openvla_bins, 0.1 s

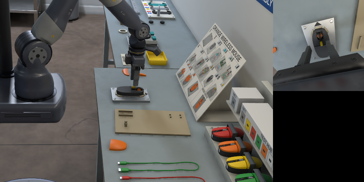R -9 -46 1860, -8 89 46, 20 46 -86, 46. Base. Camera 1697, 8 -88 -46

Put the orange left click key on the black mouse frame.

131 118 139 130 106 117 154 128 128 128
